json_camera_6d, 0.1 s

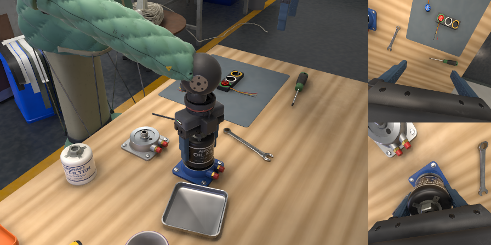R 37 64 828, 1 80 60, 81 -36 46, 74. L 287 -290 932, 1 79 61, 46 -54 70, 110. Camera 624, -1 -80 -61
{"right": {"position": [0.037, 0.064, 0.828], "rotation": [-0.582, -0.484, 0.653, 0.813, -0.356, 0.461], "gripper": 0.074}, "left": {"position": [0.287, -0.290, 0.932], "rotation": [-0.886, -0.278, 0.372, 0.464, -0.541, 0.702], "gripper": 0.110}}

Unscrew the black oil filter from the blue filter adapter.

{"right": {"position": [0.036, 0.064, 0.829], "rotation": [-0.900, -0.260, 0.350, 0.436, -0.543, 0.717], "gripper": 0.064}, "left": {"position": [0.287, -0.290, 0.932], "rotation": [-0.886, -0.278, 0.371, 0.464, -0.541, 0.701], "gripper": 0.110}}
